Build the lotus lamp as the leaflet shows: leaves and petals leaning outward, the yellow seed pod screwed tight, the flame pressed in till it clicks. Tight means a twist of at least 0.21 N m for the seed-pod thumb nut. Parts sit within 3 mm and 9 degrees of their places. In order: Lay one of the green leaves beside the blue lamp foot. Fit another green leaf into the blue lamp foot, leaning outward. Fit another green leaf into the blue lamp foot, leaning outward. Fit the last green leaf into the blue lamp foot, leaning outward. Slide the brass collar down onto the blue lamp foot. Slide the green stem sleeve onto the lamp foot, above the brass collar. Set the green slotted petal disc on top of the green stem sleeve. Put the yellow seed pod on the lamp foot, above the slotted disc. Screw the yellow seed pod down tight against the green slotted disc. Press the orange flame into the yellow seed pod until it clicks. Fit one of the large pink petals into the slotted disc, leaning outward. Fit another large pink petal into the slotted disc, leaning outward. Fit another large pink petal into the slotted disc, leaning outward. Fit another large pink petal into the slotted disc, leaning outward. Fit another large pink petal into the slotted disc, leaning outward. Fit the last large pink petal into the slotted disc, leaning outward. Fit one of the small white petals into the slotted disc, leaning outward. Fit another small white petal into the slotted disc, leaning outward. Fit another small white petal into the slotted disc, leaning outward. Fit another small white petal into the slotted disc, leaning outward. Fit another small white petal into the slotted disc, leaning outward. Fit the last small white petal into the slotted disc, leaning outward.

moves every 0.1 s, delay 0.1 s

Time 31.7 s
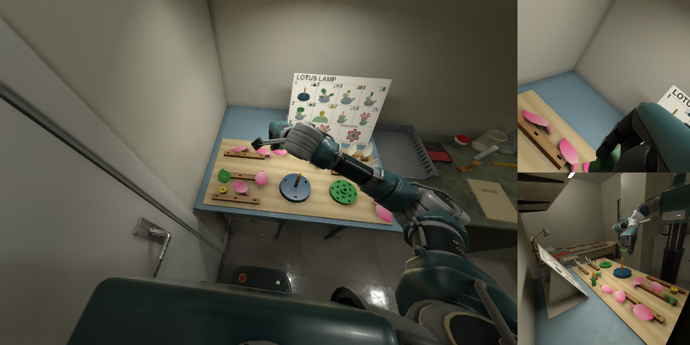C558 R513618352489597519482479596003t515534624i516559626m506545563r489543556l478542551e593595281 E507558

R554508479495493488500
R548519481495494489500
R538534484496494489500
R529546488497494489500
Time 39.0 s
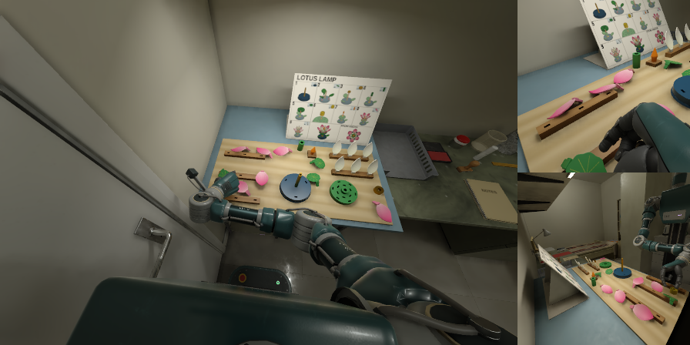C558 R464655341471573562587494549017t515524624i515569625m506544575r491540566l479539559e535622279 E507558

R489508517501500499500
R488511521502499499500
R490512519
R493511513
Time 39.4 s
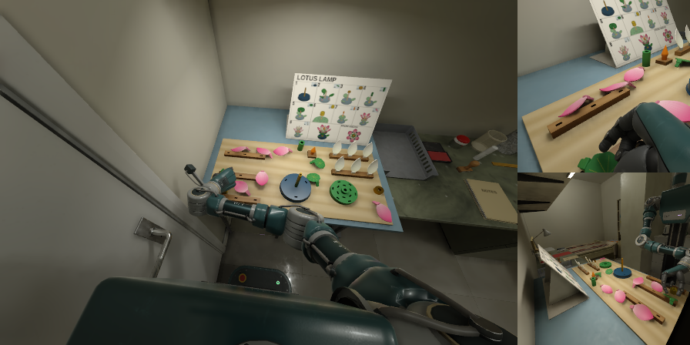C558 R460659349471572563587492549017t515524624i515569625m506544575r491540566l479539559e530621280 E507558

R496508507
R498504504
R499502501
hold
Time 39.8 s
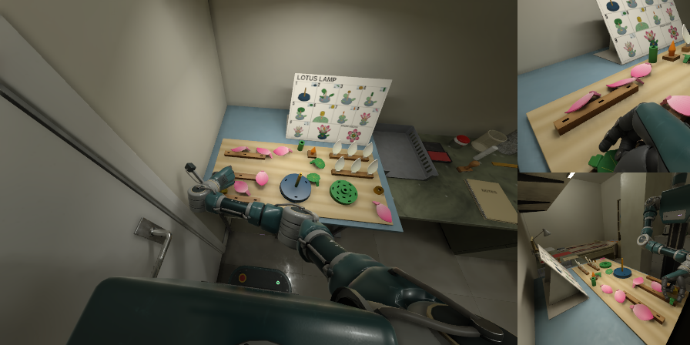C558 R458662352471572563587492549017t515524624i515569625m506544575r491540566l479539559e526620280 E507558

hold
R500499499
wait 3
R501500499
hold
hold
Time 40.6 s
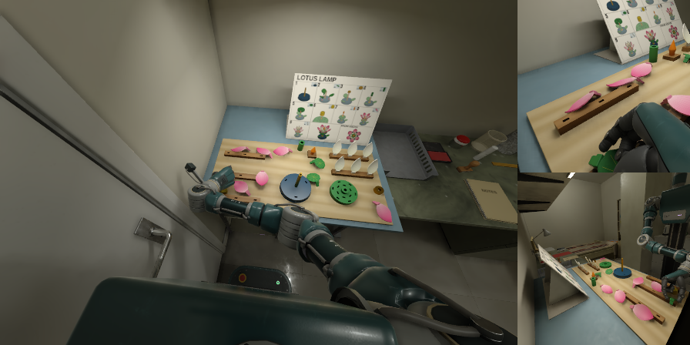C558 R458662352471572563587492549017t515524624i515569625m506544575r491540566l479539559e526620280 E507558

hold
R500499500t500506500i500496500
hold
Rt500505500i500496500
Rt500505500i500495500
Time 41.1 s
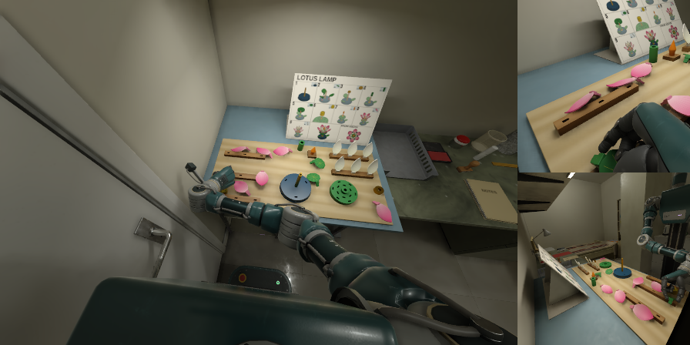C558 R458662353471572563587492549012t515528625i515567625m506544575r491540566l479539559e526620280 E507558

Ri500501500
Rt500505500i500501500
Rt499505500
Rt499505500
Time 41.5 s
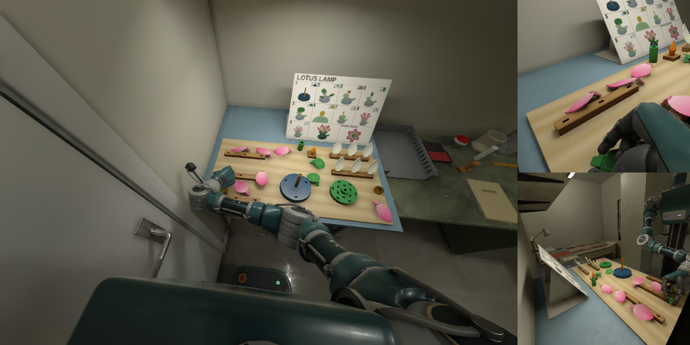C558 R458662353471572563587492549007t516533625i515566625m506544575r491540566l479539559e526620281 E507558

R500499499t500506500
R500495498t500506499e501497504
R501489495t500503499i500497500
R507480491498501499500t500505498i501492498m500499498r500501499l500500499
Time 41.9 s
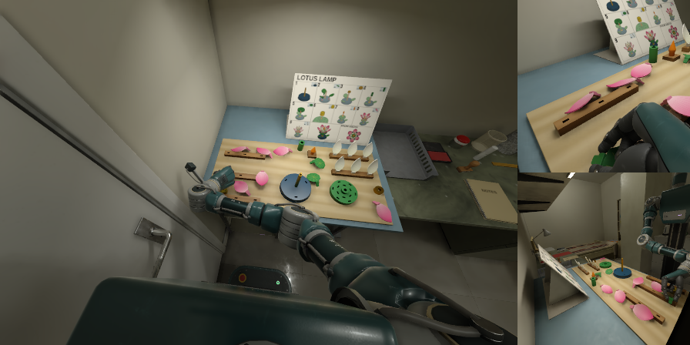C558 R458661352471572563587492549003t515538625i515567626m506544575r491540566l479539559e526619281 E507558

R512476488496502499500t501508497i502488497m500500497r500500497l500500497
R509483492t501510497m500500497
Rt501511496i501489497m500500497r499500497l501500497
Rt501512496i501488497m500500497r500500497
